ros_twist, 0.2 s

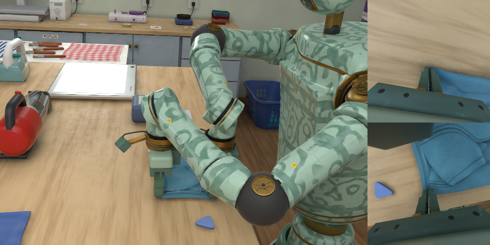R 376 143 896, 0 -6 -100, 0 -100 6, 5. L 503 136 897, -1 -7 -100, 0 -100 7, 4. Base. Camera 564 976 1433, -12 -91 -40, -99 10 6

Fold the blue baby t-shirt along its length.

right_twist: {linear: {x: 0.001, y: -0.014, z: 0.035}, angular: {x: 0.05, y: 0.00, z: 0.00}}
right_gripper: {position: 0.007}
left_twist: {linear: {x: -0.003, y: -0.013, z: 0.035}, angular: {x: 0.02, y: -0.02, z: 0.00}}
left_gripper: {position: 0.000}
cmd_vel: {linear: {x: 0.000, y: 0.000}, angular: {z: 0.00}}
